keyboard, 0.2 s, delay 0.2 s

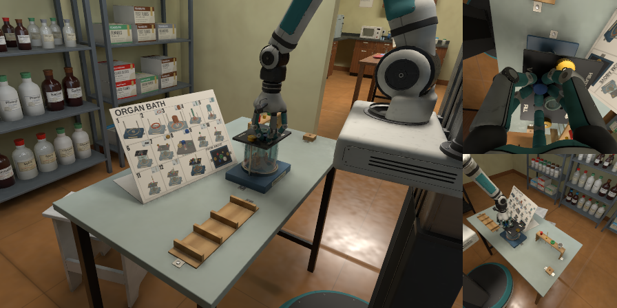R 135 376 947, 0 100 0, -19 0 98, 26, tips 0 -22 145, 19 -8 144, 14 15 145, -14 15 145, -20 -8 145. Base. Camera 552, 2 43 90, 100 -5 0

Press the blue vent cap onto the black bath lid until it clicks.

> r10 z3 middle -1 1 0
